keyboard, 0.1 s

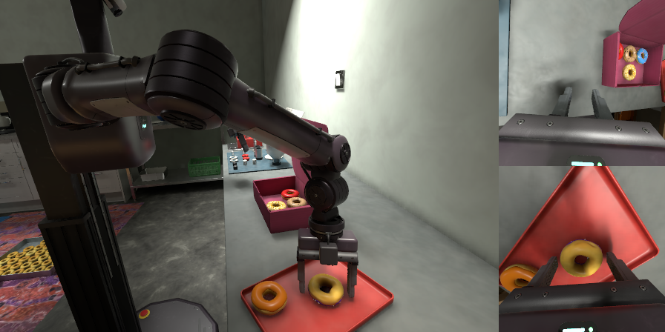R 137 408 394, -1 99 -17, 98 -2 -19, 86. L -32 262 1053, 35 87 -34, 10 -39 -91, 35. Base. Camera 431, -2 31 95, 100 6 0

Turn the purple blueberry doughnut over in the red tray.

R> k3 q2
